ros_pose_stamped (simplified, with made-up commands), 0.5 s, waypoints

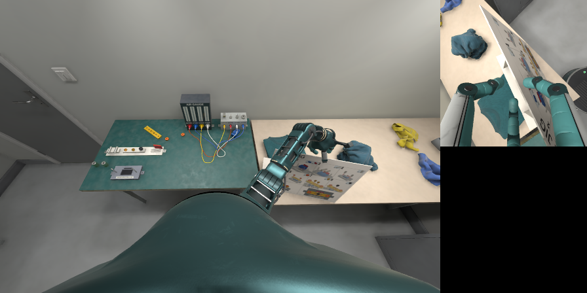R 425 -526 1103, -15 -48 -86, -27 86 -43, 41, tips 0 -29 153, 25 14 153, -25 14 152. Base. Camera 101 -5 1714, 55 -4 -83, -7 -100 0
pose: {position: {x: 0.4248, y: -0.5261, z: 1.1032}, orientation: {x: 0.114, y: -0.959, z: 0.238, w: 0.105}}
gripper: {position: 0.0407}
thumb: {thumb_x: 0.0000, thumb_y: -0.0286, thumb_z: 0.1526}
index: {index_x: 0.0247, index_y: 0.0142, index_z: 0.1529}
middle: {middle_x: -0.0250, middle_y: 0.0144, middle_z: 0.1525}
base: {forward: 0.0000, left: 0.0000, turn_left: 0.000}

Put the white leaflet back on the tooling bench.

pose: {position: {x: 0.4121, y: -0.5224, z: 1.0685}, orientation: {x: 0.112, y: -0.960, z: 0.237, w: 0.102}}
gripper: {position: 0.0410}
thumb: {thumb_x: 0.0000, thumb_y: -0.0287, thumb_z: 0.1526}
index: {index_x: 0.0245, index_y: 0.0148, index_z: 0.1529}
middle: {middle_x: -0.0254, middle_y: 0.0148, middle_z: 0.1524}
base: {forward: 0.0006, left: 0.0000, turn_left: 0.001}
